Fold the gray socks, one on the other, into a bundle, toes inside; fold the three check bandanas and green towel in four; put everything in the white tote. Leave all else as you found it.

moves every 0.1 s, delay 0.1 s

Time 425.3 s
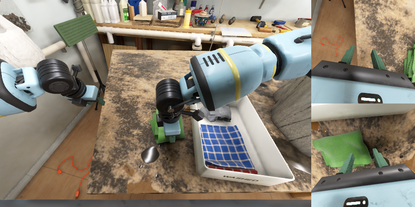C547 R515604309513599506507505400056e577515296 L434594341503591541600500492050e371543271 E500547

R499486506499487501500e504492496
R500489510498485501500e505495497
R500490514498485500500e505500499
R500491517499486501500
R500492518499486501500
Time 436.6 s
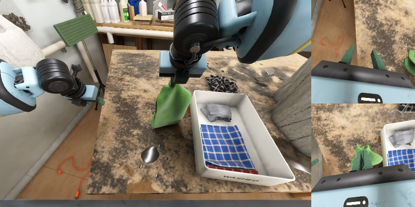C547 R516559332502588547600500497008e589500285 L434594341503591541600500492050e371543271 E500547

R502472500
R503472500501501500500
R503472500
R503472500
R503472501500501500500e499496497
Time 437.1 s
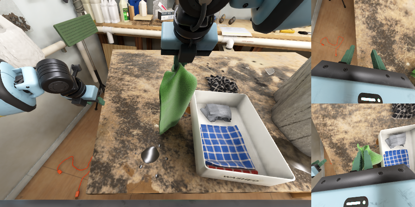C547 R517544332503587548600500495008e590495282 L434594341503591541600500492050e371543271 E500547

R503471500501502500500e499497498
R503472500
R504471500501501499500
R503475500
R502480500501501500500
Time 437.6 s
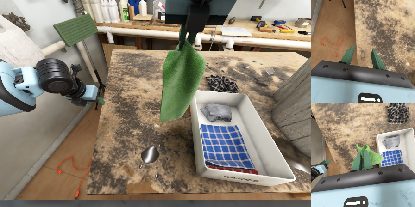C547 R519528332504587549600499493008e589492279 L434594341503591541600500492050e371543271 E500547

R502488501
R501494501
hold
hold
hold
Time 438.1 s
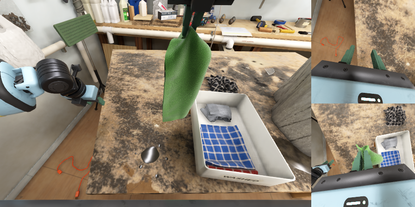C547 R520523333504587550600500492008e589491279 L434594341503591541600500492050e371543271 E500547

hold
hold
hold
hold
hold
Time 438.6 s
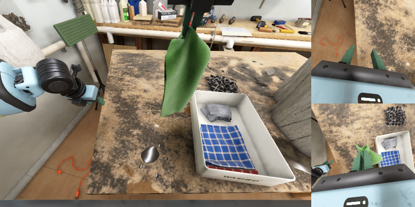C547 R520523333504587550600500492008e589491279 L434594341503591541600500492050e371543271 E500547

hold
hold
hold
hold
hold
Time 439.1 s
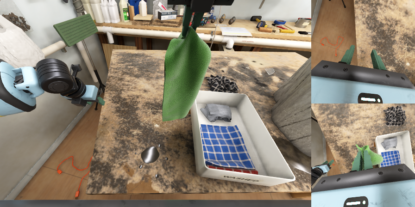C547 R520523333504587550600500492008e589491279 L434594341503591541600500492050e371543271 E500547

hold
hold
hold
hold
hold
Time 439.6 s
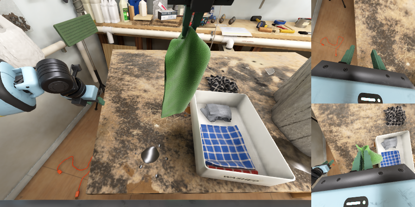C547 R520523333504587550600500492008e589491279 L434594341503591541600500492050e371543271 E500547

hold
hold
hold
hold
hold
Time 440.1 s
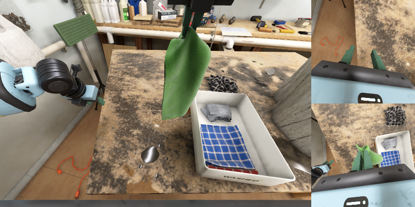C547 R520523333504587550600500492008e589491279 L434594341503591541600500492050e371543271 E500547

hold
hold
hold
hold
hold
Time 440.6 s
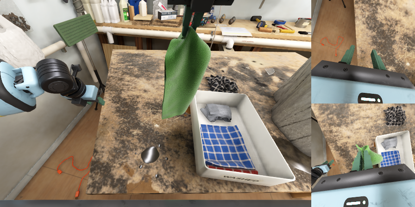C547 R520523333504587550600500492008e589491279 L434594341503591541600500492050e371543271 E500547

hold
hold
hold
hold
R504496500500502500500
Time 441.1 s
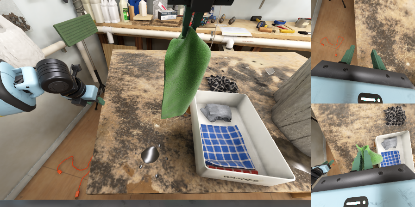C547 R520523333504587550600500492008e589491279 L434594341503591541600500492050e371543271 E500547

R509492501500503500500
R513488502500503500500
R516486502500504500500
R518485502500505500500
R518486502500505500500
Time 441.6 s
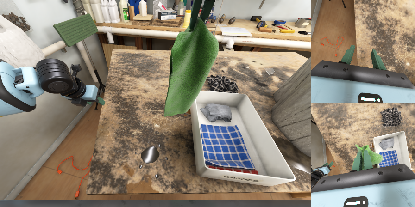C547 R525519333506587550599500488008e591490277 L434594341503591541600500492050e371543271 E500547

R517488502500505500500
R518490502500505500500
R518492502499504500500
R519494502499504500500e508498493
R519497502500505500497
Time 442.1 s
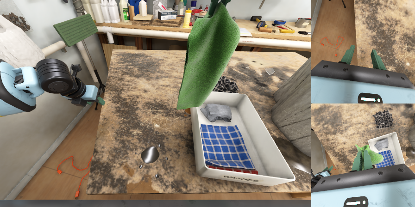C547 R535512335511587548598500479007e595489274 L434594341503591541600500492050e371543271 E500547

R520499502501505500500
R521500502500504500500
R523500502500504500500
R525501502500504500500
R526501502500503500500
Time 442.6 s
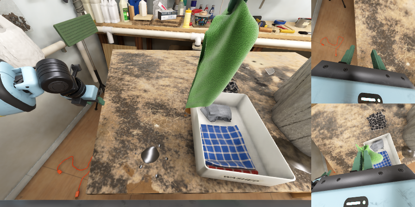C547 R547512336514587548596500472007e602491271 L434594341503591541600500492050e371543271 E500547

R525501501500503500500
R525501501500504500500
R525501502500504500500
R524501502500504500500e512503492
R521502501500504500500
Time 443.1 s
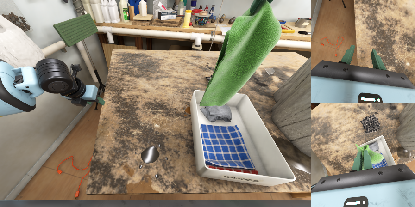C547 R561513336517587547594500466007e610494267 L434594341503591541600500492050e371543271 E500547

R519502501500504500500
R516502501500503500500
R513502501500503500500
R509504500499503500500
R506506500499503500500
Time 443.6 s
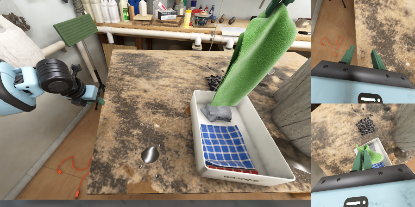C547 R569514337520587546592500461007e613496265 L434594341503591541600500492050e371543271 E500547

R504511500499503500500
R503517500499502500500
R502522500499502501500
R502524500498502501500
R502521500
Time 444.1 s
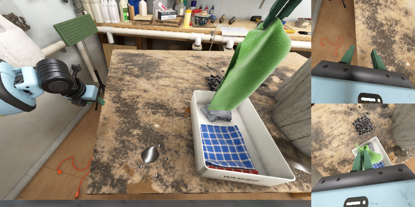C547 R571522337521588543590500457007e616500266 L434594341503591541600500492050e371543271 E500547

R500515500
R500507500
hold
hold
hold
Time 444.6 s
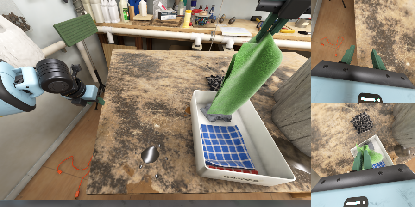C547 R572528337521588542590499457007e617502267 L434594341503591541600500492050e371543271 E500547

hold
hold
hold
hold
R500502496499501501500e502498496
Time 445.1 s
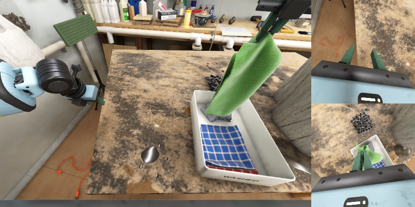C547 R572528337521588542590499457007e617502267 L434594341503591541600500492050e371543271 E500547

R500505491
R500508488499500501500
R499509486499499501500
R499511485498499502500
R500512486498499501500
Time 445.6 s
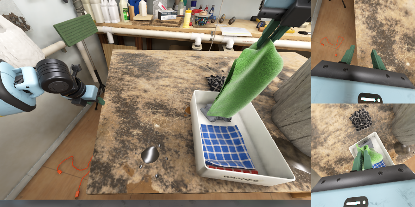C547 R572531332519589541590500457007e620503264 L434594341503591541600500492050e371543271 E500547

R500512486498498501500
R499512486498498501500
R499512485497498501500
R499511485496497502500
R499510484496497502500
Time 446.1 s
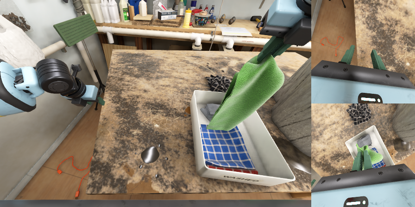C547 R571538324516591537592500461007e625507261 L434594341503591541600500492050e371543271 E500547

R499510484496497501500
R499510484496497501500
R499510484496497502500e507511497
R498511485497497502500
R499512486497497501500
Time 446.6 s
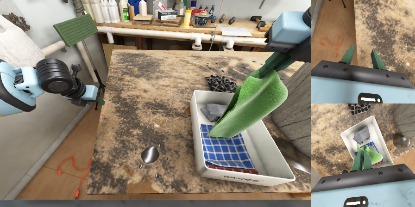C547 R571543315511594532594501466007e629512258 L434594341503591541600500492050e371543271 E500547

R499511486497497501500
R499512485497497501500
R498512486497497501500
R498513486497497501500
R498513486497497501500
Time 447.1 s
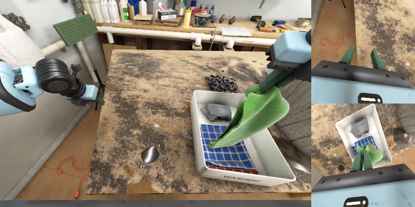C547 R570550307508596528596500471007e632515256 L434594341503591541600500492050e371543271 E500547

R498513487496497501500
R498513487496497501500
R499513487497496501500
R499513487497497500500
R499513488497497500497
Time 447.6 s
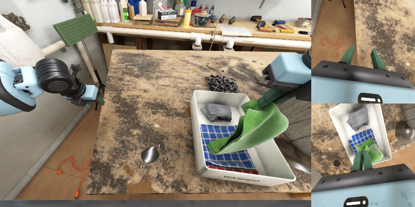C547 R569557300505597522597501477007e634519254 L434594341503591541600500492050e371543271 E500547

R498514488497497501500
R498514488497497501500
R498514488497497500500
R499514488497497500500e504503495
R499515488497497501500
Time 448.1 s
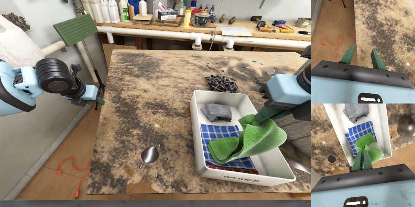C547 R568564294503598517598500482006e636522252 L434594341503591541600500492050e371543271 E500547

R498515488498497501500
R499515489498497500500
R499514490497497500500
R499511491
R499508493498499501500
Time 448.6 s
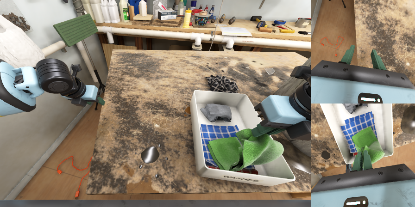C547 R568572288502599513599500487006e638525250 L434594341503591541600500492050e371543271 E500547

hold
R500501499
hold
hold
hold
R500496503501500499500
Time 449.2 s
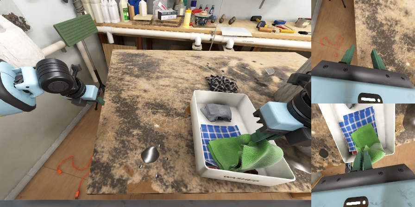C547 R567574286501599512599501487006e638526250 L434594341503591541600500492050e371543271 E500547

R501492507
R501488510502501499500
R501485511503502500500
R501484512503502500500
R502484513503501499500
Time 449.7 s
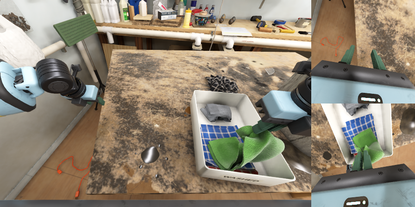C547 R568567291502599516599500484006e637524251 L434594341503591541600500492050e371543271 E500547

R502484513503502499500
R501483512503503499500e495489503
R501483512503504499500
R502484512503504499500
R502484512503504499500
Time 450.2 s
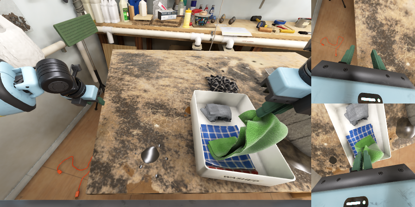C547 R569559298505598521598500479006e635519253 L434594341503591541600500492050e371543271 E500547

R501484513503504499500
R501484513503504499500
R502484513503504499500
R502485513503505499500
R502486514503505499500
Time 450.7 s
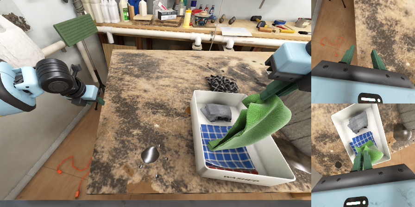C547 R570551304508596525596499472006e632516255 L434594341503591541600500492050e371543271 E500547

R503486514503506499500
R503485515502507499500e493489504
R503484515502507499500
R504485515502507499500
R504487516503507499500
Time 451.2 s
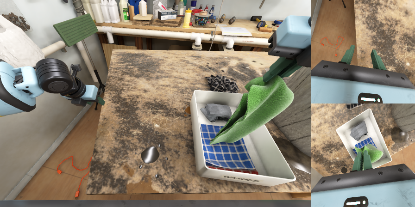C547 R571542313513595528592499460006e628510259 L434594341503591541600500492050e371543271 E500547

R504489517503507499500
R504492517502507499500
R503496517501506499500
R503499518501505499500
R503500518501504500500
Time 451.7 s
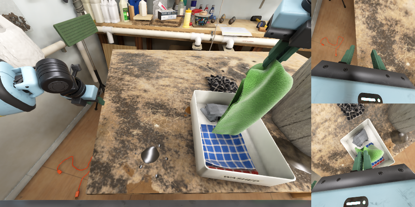C547 R573538322518594529586499450006e624508263 L434594341503591541600500492050e371543271 E500547

R503500519501504500500
R502500519500504500500e492496508
R502500516e493496506
R501499512500502500500
R501500506
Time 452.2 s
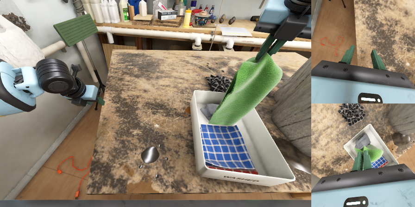C547 R574539331519594528584500445006e621507267 L434594341503591541600500492050e371543271 E500547

hold
hold
hold
hold
hold
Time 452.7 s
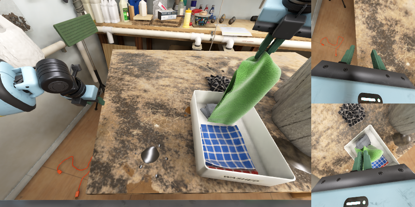C547 R575538332519594529583500445006e620507267 L434594341503591541600500492050e371543271 E500547

hold
hold
hold
hold
hold
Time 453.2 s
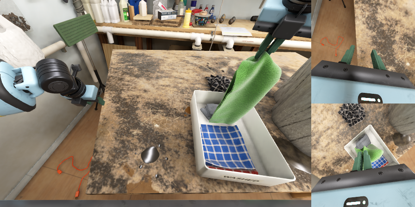C547 R575538332519594529583500445006e620507267 L434594341503591541600500492050e371543271 E500547

hold
hold
hold
R500504498
R500508496
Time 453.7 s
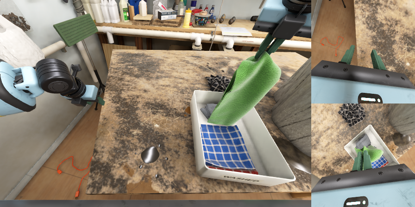C547 R574539331519594529583500445006e621508267 L434594341503591541600500492050e371543271 E500547

R501511494
R501513492
R500513490499499501500
R499511488499498501500
R498509487499498501500
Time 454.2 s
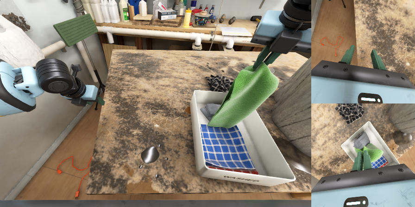C547 R575545327518594528584500446006e624511265 L434594341503591541600500492050e371543271 E500547

R498509486498497501500
R498509485498497501500
R497509485498497501500
R497510486498496501500
R498511487498495501500
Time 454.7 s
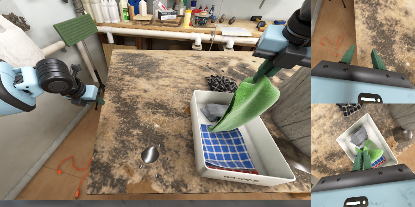C547 R573550319515595527587500451006e628514262 L434594341503591541600500492050e371543271 E500547

R498511488498495501500
R498511488498495501500e506503493
R497511487498495501500
R497511487498495501500
R498512488498495501500
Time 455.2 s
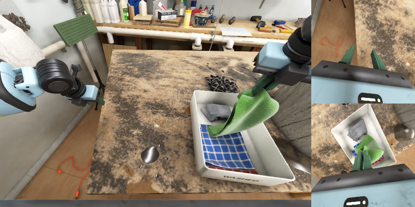C547 R572557312511596524591500460006e631517259 L434594341503591541600500492050e371543271 E500547

R498512489498495501500
R498511488498495501500
R498511488498495501500
R498512488498495500500
R498513488498495500500
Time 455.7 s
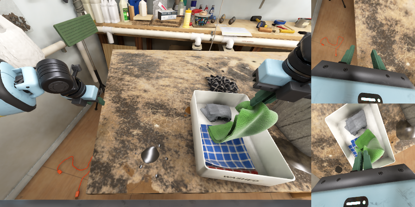C547 R571563306508597522595500468006e634520256 L434594341503591541600500492050e371543271 E500547

R498512488498495501500
R498512489498495501500
R498512489498495501500
R498512488498495500500
R497512488498495500500
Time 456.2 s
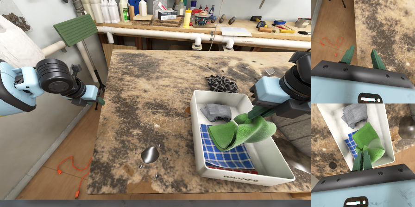C547 R570570300505598519597500477005e636524254 L434594341503591541600500492050e371543271 E500547

R497512489498495501500
R498513489498496501500
R499513488498496501500e502502494
R498512488498496500500e502501496
R498511489498496500500
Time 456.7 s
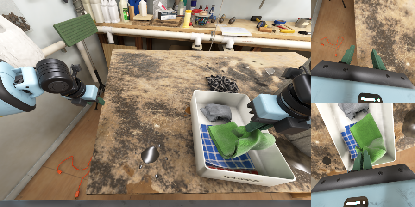C547 R569576293502599516599500484005e637526252 L434594341503591541600500492050e371543271 E500547

R498509491498497500500
R499507493498498500500
R499503497
R500501499
hold
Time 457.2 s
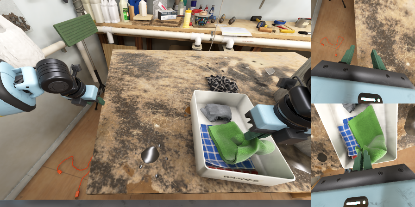C547 R568579290502599514599500487005e638527251 L434594341503591541600500492050e371543271 E500547

R500500500
hold
R503502500500498500500
R508505500500495500500
R513508501501493501500
R515509502501492501500
R513510502501492500500
